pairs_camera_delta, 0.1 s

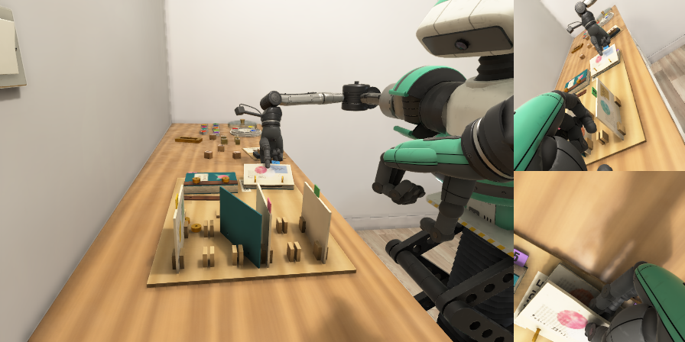R 33 -13 923, 3 73 -69, -3 69 73, 0, tips 16 38 124, 24 52 126, 7 52 125, -10 43 55, -22 42 51. L 189 58 383, -11 83 54, 30 55 -78, 23, tips 17 -20 106, 17 -73 107, 6 -43 74, -10 -40 66, -21 -39 59. Base. Camera 330, 3 -95 -32

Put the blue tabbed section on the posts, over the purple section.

R: position x=+0 y=+2 z=+0 rotation rx=+1.1 ry=+0.0 rz=+0.2 thumb thumb_x=+3 thumb_y=+16 thumb_z=-6 index index_x=-2 index_y=-8 index_z=-3 middle middle_x=-1 middle_y=-7 middle_z=-4 ring ring_x=+0 ring_y=+0 ring_z=+0 little little_x=+0 little_y=+0 little_z=+0 | L: grip=+1 thumb thumb_x=+0 thumb_y=+0 thumb_z=+0 middle middle_x=+0 middle_y=+0 middle_z=+0 ring ring_x=+0 ring_y=+0 ring_z=+0 little little_x=+0 little_y=+0 little_z=+0 | base forward=+0 left=+0 turn_left=+0.0
